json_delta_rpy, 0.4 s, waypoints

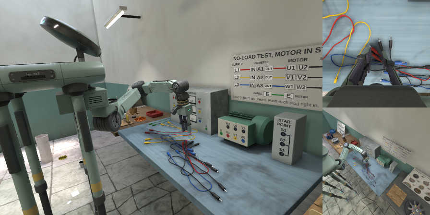R 620 -162 91, 12 1 -99, 1 -100 0, 26. Base. Camera 49 -878 437, 49 84 -23, 85 -51 -8

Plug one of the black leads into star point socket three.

{"arm": {"position": {"x": 19.6, "y": -52.0, "z": -10.7}, "rotation": {"roll": -0.4, "pitch": -2.7, "yaw": 0.0}}}
